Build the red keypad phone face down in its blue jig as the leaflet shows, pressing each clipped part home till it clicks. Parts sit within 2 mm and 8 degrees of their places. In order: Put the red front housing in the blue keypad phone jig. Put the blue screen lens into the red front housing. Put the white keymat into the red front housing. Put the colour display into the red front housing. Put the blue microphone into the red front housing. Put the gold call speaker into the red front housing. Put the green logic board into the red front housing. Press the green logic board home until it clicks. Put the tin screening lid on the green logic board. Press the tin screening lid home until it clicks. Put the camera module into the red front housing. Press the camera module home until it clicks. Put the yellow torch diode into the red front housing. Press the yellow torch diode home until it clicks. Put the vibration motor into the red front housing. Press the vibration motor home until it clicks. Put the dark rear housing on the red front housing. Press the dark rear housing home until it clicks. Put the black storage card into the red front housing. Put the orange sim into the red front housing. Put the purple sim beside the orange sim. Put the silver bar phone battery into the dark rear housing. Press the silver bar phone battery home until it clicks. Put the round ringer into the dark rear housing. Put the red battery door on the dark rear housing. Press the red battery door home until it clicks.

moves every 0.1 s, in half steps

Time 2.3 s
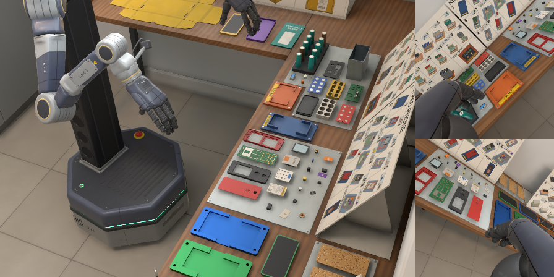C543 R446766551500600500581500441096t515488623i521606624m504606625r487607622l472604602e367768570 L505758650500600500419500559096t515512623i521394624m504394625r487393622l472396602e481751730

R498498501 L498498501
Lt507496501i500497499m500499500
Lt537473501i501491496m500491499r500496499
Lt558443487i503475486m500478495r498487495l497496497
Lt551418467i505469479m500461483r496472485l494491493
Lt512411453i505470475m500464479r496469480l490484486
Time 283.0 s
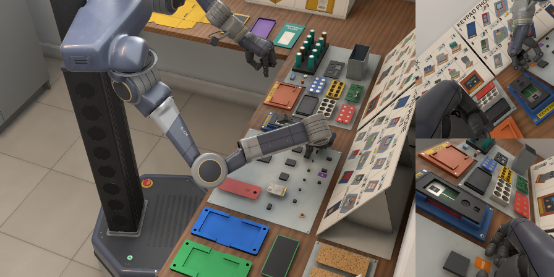C543 R556809555488599507546499589009t517530606i518564607m506543574r490540566l478539560e481771503 L526780615527595483419532550000t521456581i517452625m506456574r490460566l478462559e471749713

Ri500496500
Ri500495500
Ri501495500
Rt500501500i501495500
Rt500500501i500499500
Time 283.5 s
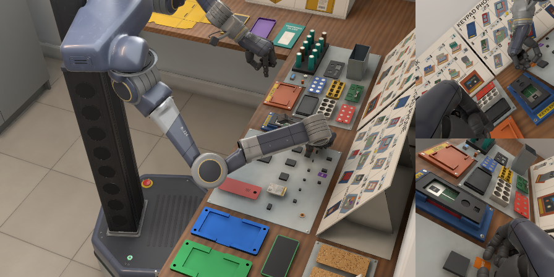C543 R556809555488599507546499589003t517533607i519559608m506543574r490540566l478539560e481771503 L526780615527595483419532550000t521456581i517452625m506456574r490460566l478462559e471749713

Rt500501499i500499499m500500499r500500499l501500499
Ri500498498m500500497r500500497l501500497
Rt501503498i501496498
Rm500500497r500500497
Rm500500497r500500497l500500498
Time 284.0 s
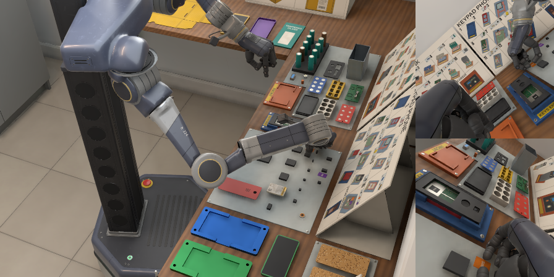C543 R556809555488599507546499589003t518533606i519559608m506544571r490540563l479539557e481771503 L526780615527595483419532550000t521456581i517452625m506456574r490460566l478462559e471749713

Rt500503499m500500497l500500498
Rm500500497r500501498l500501498
R498492501
R498482501
R498472501t500503498i500497499m500501499r499501498l500501499
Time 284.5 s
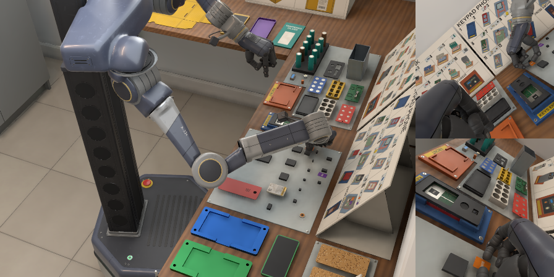C543 R556807555488599507546500589003t518533607i519558608m506544567r491541560l479540555e481770503 L526780615527595483419532550000t521456581i517452625m506456574r490460566l478462559e471749713

R496466506
R486468526
R474478549
R464490569
R460498581e499512515
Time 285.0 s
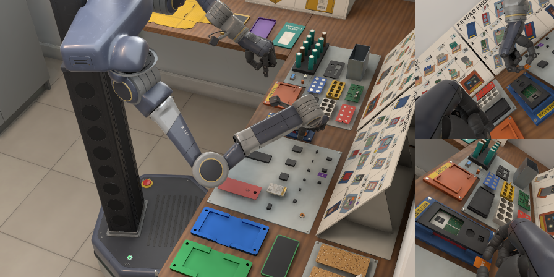C543 R550801567488599507546499589003t518533606i518559608m506545567r490542559l478541554e482771504 L526780615527595483419532550000t521456581i517452625m506456574r490460566l478462559e471749713

R461502583e502512518
R463502578e503512520
R469504563e502512518
R477506544e501510515
R487504523502500499500e501506508
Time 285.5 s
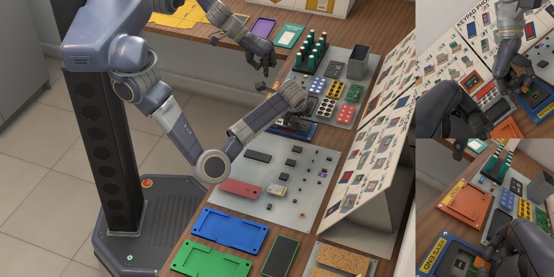C543 R542803584488599507546500589003t518533606i518559608m506545567r490542559l478541554e482774508 L526780615527595483419532550000t521456581i517452625m506456574r490460566l478462559e471749713

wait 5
R499500498
hold
hold
hold
R497506499499498498500
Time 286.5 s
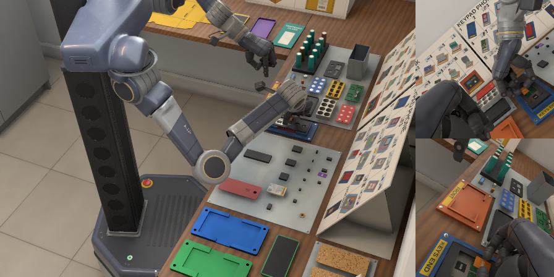C543 R543803584488599508546499589003t518533606i518559608m506545567r490542559l478541554e482774509 L526780615527595483419532550000t521456581i517452625m506456574r490460566l478462559e471749713

R497510499499494496500
R499508498
R499502498
hold
hold
Rt499501499i500498499
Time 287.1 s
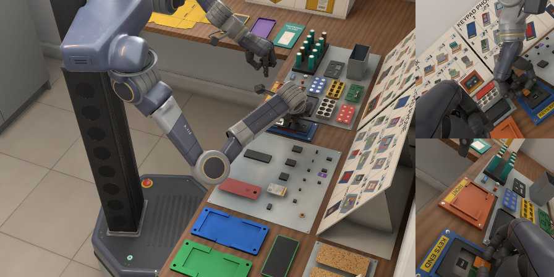C543 R543805584489599507544499590003t518533606i518559608m506545567r490542559l478541554e482775509 L526780615527595483419532550000t521456581i517452625m506456574r490460566l478462559e471749713

Rt500500501i500499500
Rt500498500i500502500
Rt501497500i500503500
Rt500497500i499506500m500500501r500500501l500500501
Rm500499504r500499503l500500502
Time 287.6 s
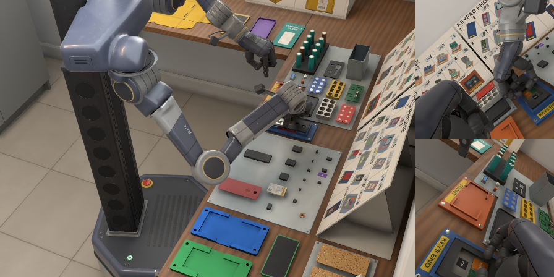C543 R543805584489599507544499590007t518531606i518562608m506545567r490542559l478541554e482775509 L526780615527595483419532550000t521456581i517452625m506456574r490460566l478462559e471749713

hold
Ri500501500
Rr500500501l500499501
hold
hold
R497488499l501500501
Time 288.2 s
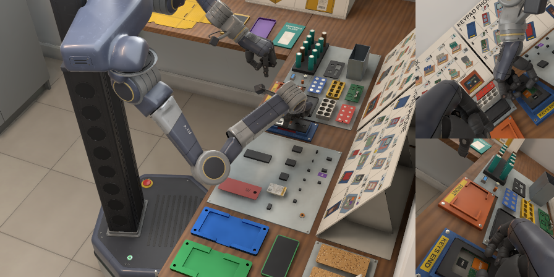C543 R543804584489599507544499590009t518530607i518564608m506543570r490541562l478540556e482775509 L526780615527595483419532550000t521456581i517452625m506456574r490460566l478462559e471749713

R501478497
R508474491m500500502r500500502l501500501
R516476484m500500503l500500501
R521476480i500499500r500500502
R517480482m500500502r500500502l500500501
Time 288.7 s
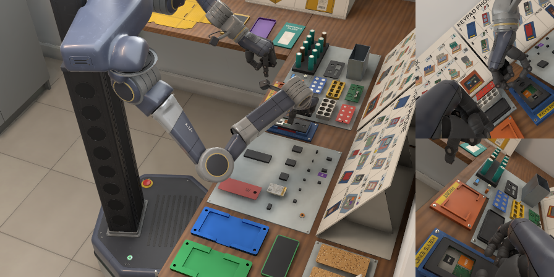C543 R547798581489599507544499590009t518530607i518564608m506543573r490541564l478540558e484771508 L526780615527595483419532550000t521456581i517452625m506456574r490460566l478462559e471749713

R511488488
R503494495
Rr500500501l500499501
hold
Ri500501500
Rt512505502i500505503m500500505r500500501l501500500
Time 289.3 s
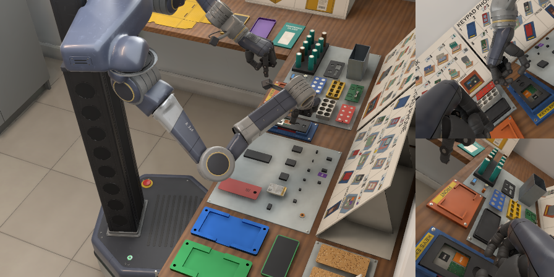C543 R548797579489599507544499590009t518530607i518564608m506543574r490540566l478539559e485770507 L526780615527595483419532550000t521456581i517452625m506456574r490460566l478462559e471749713

Rt534522499i498535510m498510531r500500517l501500504
Rt545540489i501560502m497553551r496526548l497507529
Rt536554475i505568486m498597531r492578547l488541545
Rt510555467i508546480m500599497r493598517l477574527
Rt492540473i509521485r496577488l483572501
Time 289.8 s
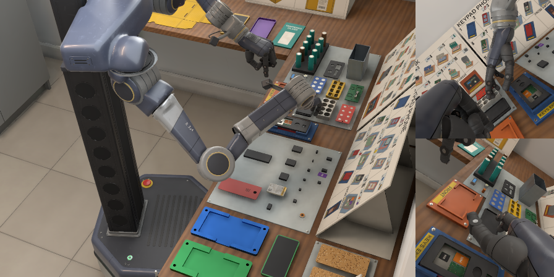C543 R548797580489599507544499590033t569592581i522640601m504641613r482622615l461592604e485770507 L526780615527595483419532550000t521456581i517452625m506456574r490460566l478462559e471749713

Rt488520486i505503497m501514491r500533482l493537490
Rt496501501i499489510m500493505r500509492l499512492
Rt497486510i491460526m499453520r501483511l500495503
Rt490471514i491430527m500412500r504430513l507464511
Rt477460509i495419514m502411468r507404481l516430493
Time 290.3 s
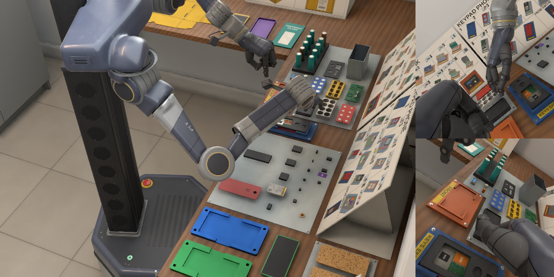C543 R548797580489599507544499590000t552584587i516591628m503580621r485595620l463593603e485770507 L526780615527595483419532550000t521456581i517452625m506456574r490460566l478462559e471749713

Rt467454496i499446502m503442454r506423454l517433465
Rt475468495i501477497r504467452l507461457
Rt485481497i500496499l504490474
Rt493495498i501496499m500498493r500500492l504500494
R499500496t498498499m500500495r500500497l501501497
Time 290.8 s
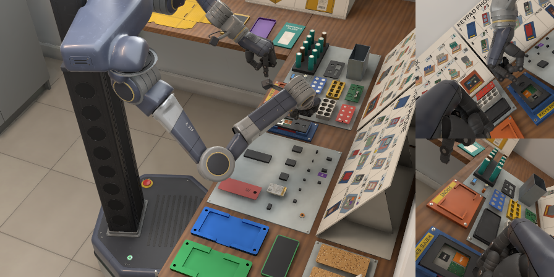C543 R548797579489599507544499590000t522545582i517551625m506543577r490540567l477538563e485770507 L526780615527595483419532550000t521456581i517452625m506456574r490460566l478462559e471749713

R503500484501502497500t498499499m500500496
R508500468503502497500t499499499i500498499
R514498449505504496500
R521500430504506494500t500500499
R527500417506508494500i500499500e476500472
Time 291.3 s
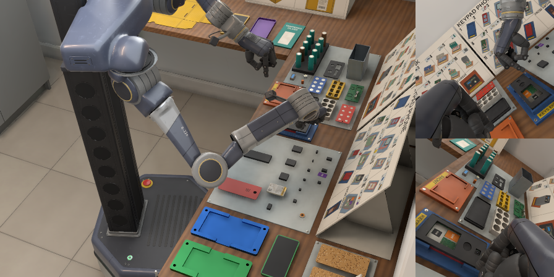C543 R552797567493599510547494588000t521544581i517548624m506543575r490540566l477539560e481772504 L526780615527595483419532550000t521456581i517452625m506456574r490460566l478462559e471749713

R527500411506508494500i500498500e478496472
R528500408506508492500i500499500e480498477
R528500408506508492500i500501500e483498482
R529500410506508494500e490494482
R529500410506508494500e494490483
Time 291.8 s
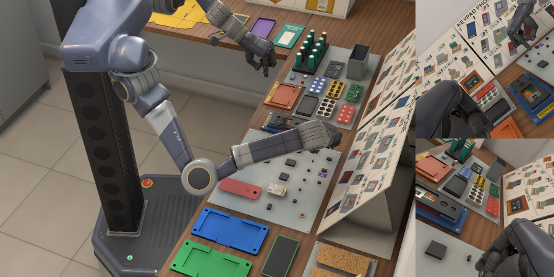C543 R560797542501599517553485583000t521544580i518546624m506543574r490540566l477539560e476771498 L526780615527595483419532550000t521456581i517452625m506456574r490460566l478462559e471749713

R526500415506508494500
R523498425506508494500i500502501
R517498444504506494500
R512500460
R506500479499502498500
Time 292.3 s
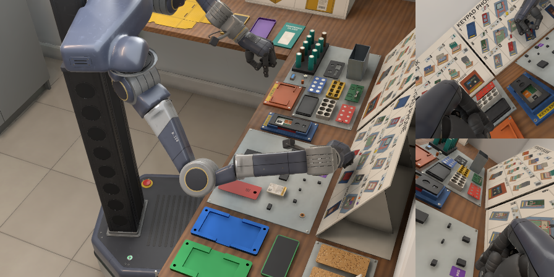C543 R566798526506598521556479580000t521544580i518548625m506543574r490540566l477539560e476768495 L526780615527595483419532550000t521456581i517452625m506456574r490460566l478462559e471749713

hold
hold
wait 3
R497498503
hold
hold
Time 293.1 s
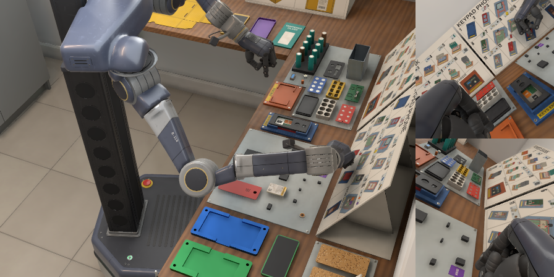C543 R566798526507598521557479580000t521544580i518548625m506543574r490540566l477539560e476769495 L526780615527595483419532550000t521456581i517452625m506456574r490460566l478462559e471749713

hold
R490504501509500490500
R484508501519500481500
R479508501522500478500
R479508501520502478500
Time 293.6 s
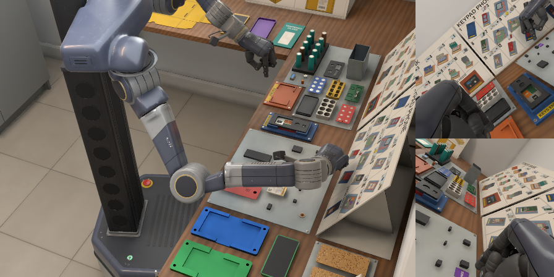C543 R563799527519592533553462576000t521544580i518548625m506543574r490540566l477539560e469775497 L526780615527595483419532550000t521456581i517452625m506456574r490460566l478462559e471749713

R481510500520502478500
R484512501521500480500
R487516500514500487500
R490520501
R494520502
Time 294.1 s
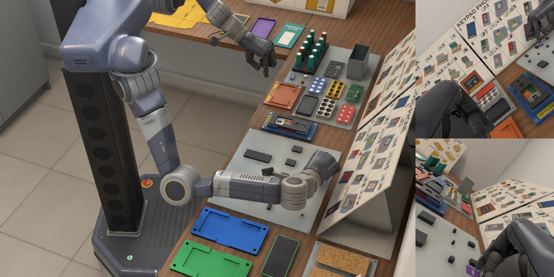C543 R561803527530585543548447570000t521544580i518548625m506543574r490540566l477539560e462783502 L526780615527595483419532550000t521456581i517452625m506456574r490460566l478462559e471749713

R498518501
R498510501
hold
R498500501
Re500494494
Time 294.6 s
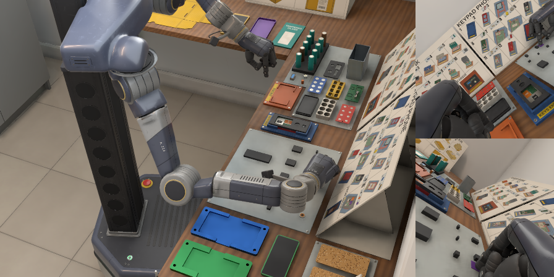C543 R560805527530585543548447570000t521544580i518548625m506543574r490540566l477539560e462784503 L526780615527595483419532550000t521456581i517452625m506456574r490460566l478462559e471749713

Ri499500500
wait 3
R498500501
hold
Ri500499500
hold
hold
R494500500
R489500499
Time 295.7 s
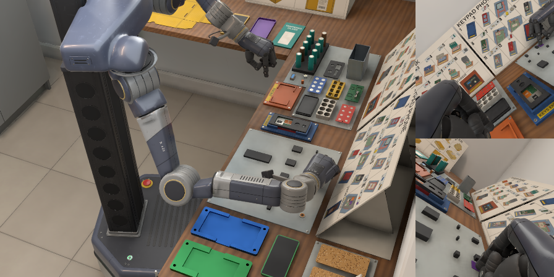C543 R560805527530585543548447570000t521544580i517548625m506543574r490540566l477539560e461783502 L526780615527595483419532550000t521456581i517452625m506456574r490460566l478462559e471749713

R485500499
R485500499
R485500499
R487500498i500498499
R487500500
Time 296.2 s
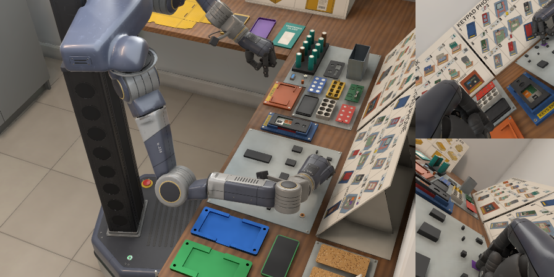C543 R557805527530585543548447570000t521544580i517548625m506543574r490540566l477539560e458785503 L526780615527595483419532550000t521456581i517452625m506456574r490460566l478462559e471749713

R487500500i500497499
R491500499
R496500499
Ri500499499
hold
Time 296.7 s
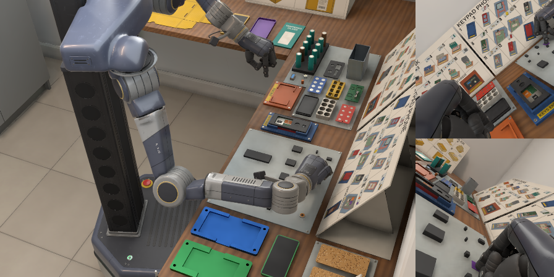C543 R555805527530585543548447570000t521544580i517547624m506543574r490540566l477539560e457786503 L526780615527595483419532550000t521456581i517452625m506456574r490460566l478462559e471749713

hold
R500480500i500498500
R503464501497500503500i500499500
R504468501487496513500i500497499
R505482503480494522500i500501500
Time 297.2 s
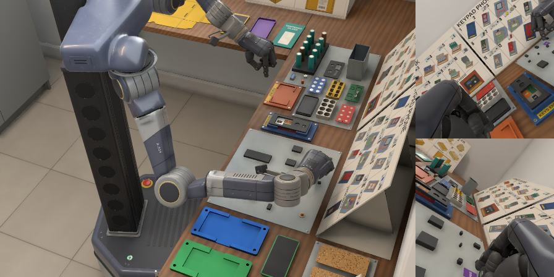C543 R556801527526588540550452573000t521544580i517546624m506543574r490540566l477539560e459783501 L526780615527595483419532550000t521456581i517452625m506456574r490460566l478462559e471749713

R508488504477494525500i500501500
R510490505475494525500i500500501
R510490503475494525500
R510490503475494527500
R510492503475492527500e556442485
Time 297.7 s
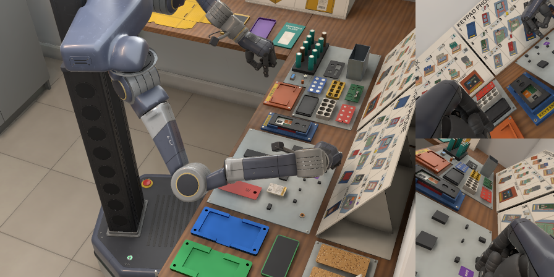C543 R558799527501598519553483583000t521544580i518546624m506543574r490540566l477539560e472771495 L526780615527595483419532550000t521456581i517452625m506456574r490460566l478462559e471749713

R510492503476494523500
R505494503486496513500
hold
R497498499498500501500
hold
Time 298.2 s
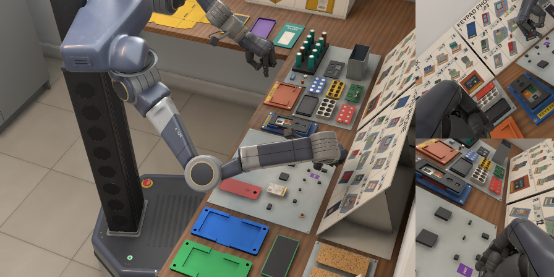C543 R559798527489599508551499586000t521544580i518546624m506543574r490540566l477539560e479763494 L526780615527595483419532550000t521456581i517452625m506456574r490460566l478462559e471749713

hold
Ri500502501
Rt499500508i498510503
Rt498491529i497529505
Rt495467543i497546502l501500500
Rt495449534i499548497
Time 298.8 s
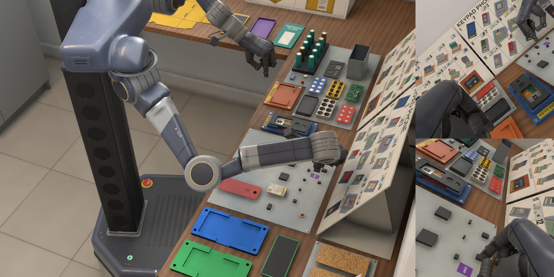C543 R559798527489599508551499586006t519537608i515573629m506543574r490540566l477539560e479763494 L526780615527595483419532550000t521456581i517452625m506456574r490460566l478462559e471749713

Rt496454516l501500500
Rt499471500i501516496
Rt500488498
hold
hold
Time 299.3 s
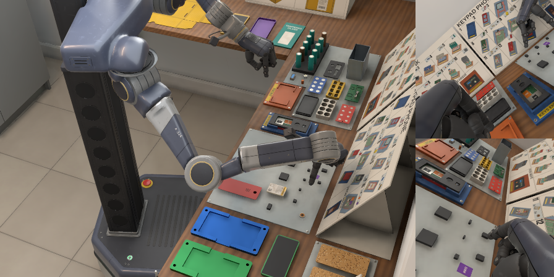C543 R559798527489599508551499586071t516488623i515606624m506543574r490540566l478539560e479763494 L526780615527595483419532550000t521456581i517452625m506456574r490460566l478462559e471749713

R498508501t500508501i500496501
R497518499500502500500t500511501i500488502
R497520499t500514501
R497518499502502499500t500511497i500486496
Rt499511491i499489491
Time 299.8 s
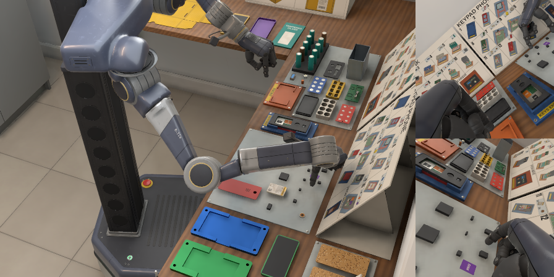C543 R558802526489599508552499585050t516503624i515592625m506543574r490540566l478539560e478765494 L526780615527595483419532550000t521456581i517452625m506456574r490460566l478462559e471749713

R498502501500502500500t500513483i500488484
R498498501i501490486
Rt501511490i502490491
Rt501511496i502490497
Rt501510498i501490499
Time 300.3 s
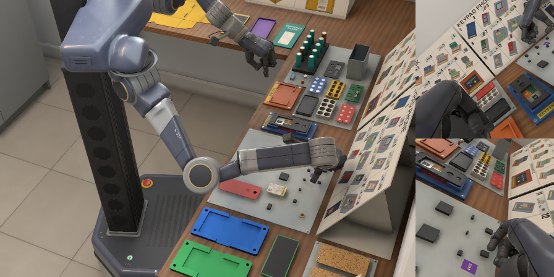C543 R558802526489599508553499585023t517520607i517573608m506543574r490540566l478539560e478766494 L526780615527595483419532550000t521456581i517452625m506456574r490460566l478462559e471749713

Rt501505500i500499500
Rt500500499i500499499m500500498r500500499l501500499
Rt499495500i500497500m500500499r500501500l501500500
Rt500501500m500500501
Ri500496500m500500501
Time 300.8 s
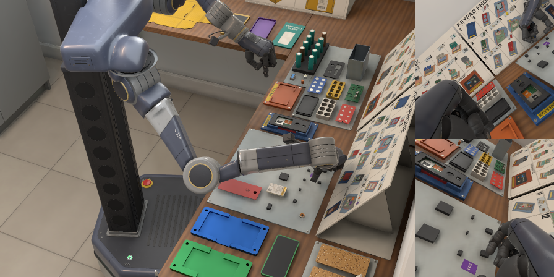C543 R558802527489599508553499585017t517523606i517567608m506543574r490540566l479539560e478766494 L526780615527595483419532550000t521456581i517452625m506456574r490460566l478462559e471749713

Ri500497500
Rt500504500i500498500
Rt500504500
Rt500502499i500497499m500500499r500500499l500500499
Rt500502500i500499500m500501500r500499500
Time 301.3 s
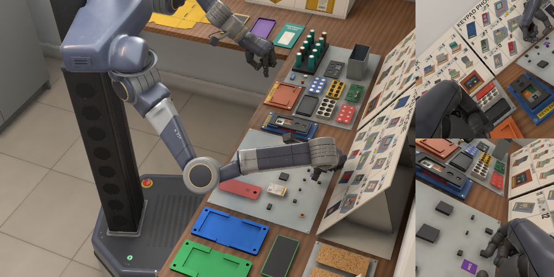C543 R558802527489599508553499585009t517529606i518563607m506543574r490541566l479539560e478766494 L526780615527595483419532550000t521456581i517452625m506456574r490460566l478462559e471749713

Rt500501499i500497499m500500499r500500499
Rt501500500i500501500m500500501r500500501
Rl500500501
Rt500500501
hold
R498500501
R492508503
R485518507
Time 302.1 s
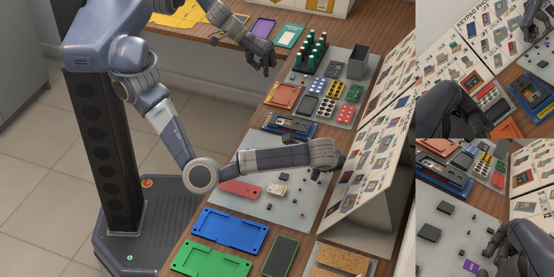C543 R558804527489599508553499585009t517530607i518564607m506543574r490540567l479539560e477766495 L526780615527595483419532550000t521456581i517452625m506456574r490460566l478462559e471749713

R482522510
R486522509
R491518505
R494516502
R497510499
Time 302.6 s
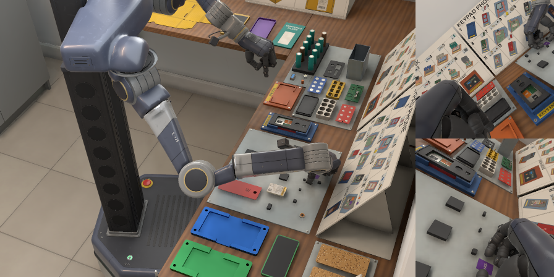C543 R555809528489599508553499585009t517530606i518564607m506543574r490540567l479539560e474770496 L526780615527595483419532550000t521456581i517452625m506456574r490460566l478462559e471749713

hold
Rt500499500
hold
Rt500501500i500499500
R498500501t500504501i501496501
Ri500496501
Ri500495500
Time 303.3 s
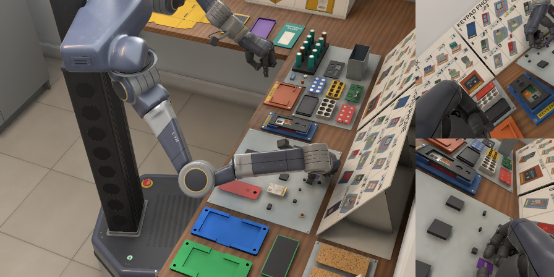C543 R555809528489599508553499585004t518533606i518561608m506543574r490540567l479539560e474770496 L526780615527595483419532550000t521456581i517452625m506456574r490460566l478462559e471749713

Rt500502500i500495500
Rt500502500i501495500
Rt500499499i501498499m500500499r500500499l500500499
Rt500501498i501497498m500500497r500500497l500500497
Rl501500497
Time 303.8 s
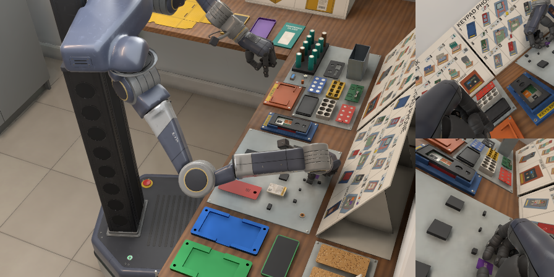C543 R555809528489599508553499585003t518533606i519559608m506544573r490540565l478539558e474770496 L526780615527595483419532550000t521456581i517452625m506456574r490460566l478462559e471749713

Rt500504499i500496499m500500497r500500497
Rt500503499m500500497r500500497l501501498
hold
Rm500500497r500500497l500500498
Rm500500497r500501498l500500498
R498496501
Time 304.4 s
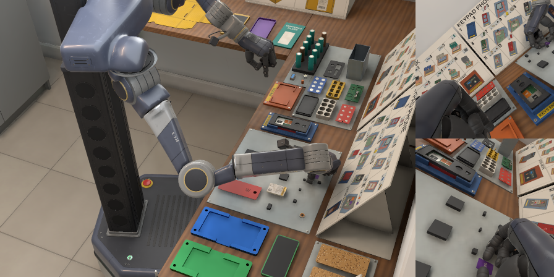C543 R555809529489599508553499585003t518533607i518558608m506544568r490540561l479540555e474770496 L526780615527595483419532550000t521456581i517452625m506456574r490460566l478462559e471749713

R498486501
R498474501
R497466503i501496497r499501499l500501499
R493466522e504490494
R484474548500498500500e502498499
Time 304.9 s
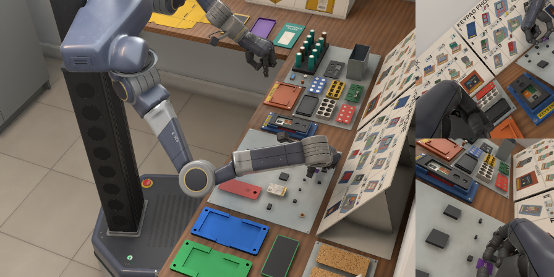C543 R555803530489599508553499585003t518533607i518558608m506544567r490542559l478541553e475769495 L526780615527595483419532550000t521456581i517452625m506456574r490460566l478462559e471749713

R478484571500496500500
R473494587500496500500
R473500594500496500500
R471502594
R471502594502496499500e505512521
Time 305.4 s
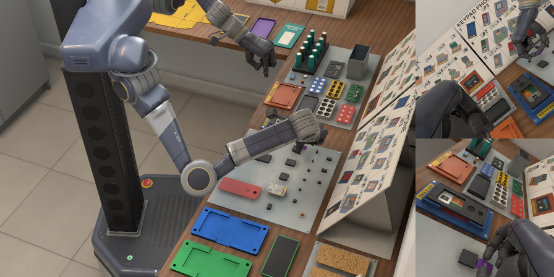C543 R548801553488599507550499586003t518533607i518558608m506544567r490542559l478541553e475773499 L526780615527595483419532550000t521456581i517452625m506456574r490460566l478462559e471749713

R470500592
R471500590500496500500
R473502587
R476504573500498500500
R483506554
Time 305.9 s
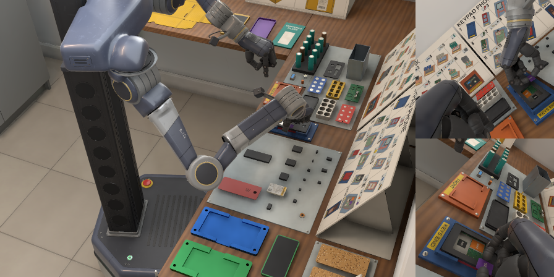C543 R541802577488599507548499588003t518533607i518558608m506544567r490542559l478541553e478776506 L526780615527595483419532550000t521456581i517452625m506456574r490460566l478462559e471749713

R489504531
R495500510
hold
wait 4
R499500498
hold
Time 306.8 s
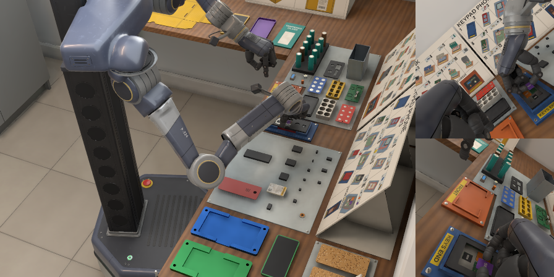C543 R540803581488599507548499588003t518533607i518558608m506544567r490542559l478541553e478777508 L526780615527595483419532550000t521456581i517452625m506456574r490460566l478462559e471749713

hold
R497506499501498502500
R497510499
R498508501
hold
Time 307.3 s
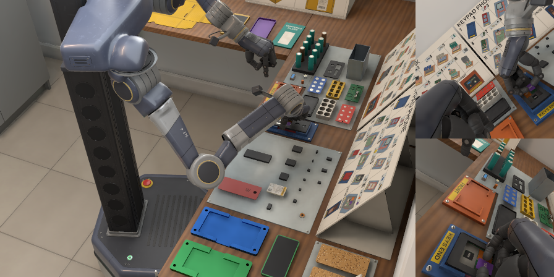C543 R540804581487599508547499588003t518533607i518558608m506544567r490542559l478541553e478777508 L526780615527595483419532550000t521456581i517452625m506456574r490460566l478462559e471749713

hold
hold
Rt500502499i500498499
Rt499500500i500499500
Rt500498500i500502500
Rt500496501i500503500
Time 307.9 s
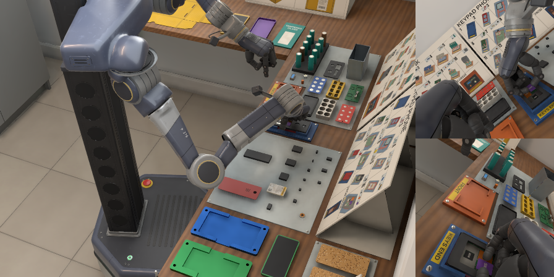C543 R540805581487599507547499588004t517532607i518559608m506544567r490542559l478541553e478777508 L526780615527595483419532550000t521456581i517452625m506456574r490460566l478462559e471749713

Rt500496500i499505500
Rt500498500m500500502r500500501l500499501
hold
Ri500501500
hold
Rt500498500
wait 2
